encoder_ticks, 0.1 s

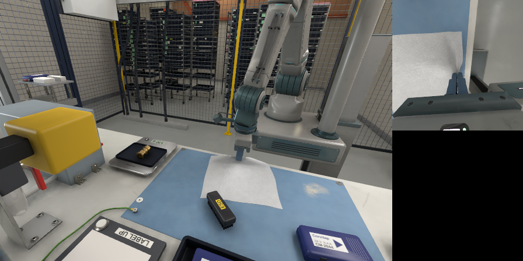R joints -75 31 -6 127 -6 33 67, 206 327 32, 4 -20 -98, 13 -97 21, 2. Torso joints 545. Camera 167 887 379, 31 -85 -42, -94 -35 2
1199,2402,1985,3488,1978,2420,2815,2,545

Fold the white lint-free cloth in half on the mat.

1141,2453,1961,3393,1953,2571,2866,5,545
